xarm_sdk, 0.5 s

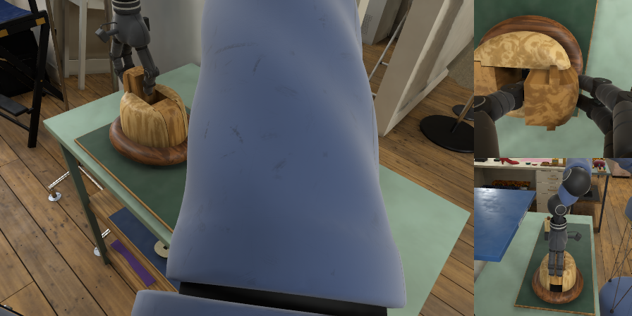R 720 379 171, 0 0 -100, 27 96 0, 61, tips 0 -42 176, 15 41 178, -15 41 178. Camera 127 -187 626, 68 30 -67, 46 -89 6
arm.set_servo_cartesian([720.0, 378.8, 170.6, -180.0, 0.0, 164.1])
arm.set_gripper_position(338)
arm.move_thumb(0.0, -41.9, 176.3)
arm.move_index(15.2, 41.2, 178.0)
arm.move_middle(-15.2, 41.2, 177.9)

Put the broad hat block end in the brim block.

arm.set_servo_cartesian([719.8, 377.9, 123.4, -180.1, 0.0, 163.9])
arm.set_gripper_position(258)
arm.move_thumb(0.0, -18.3, 170.5)
arm.move_index(15.2, 22.3, 174.1)
arm.move_middle(-15.2, 22.4, 174.0)
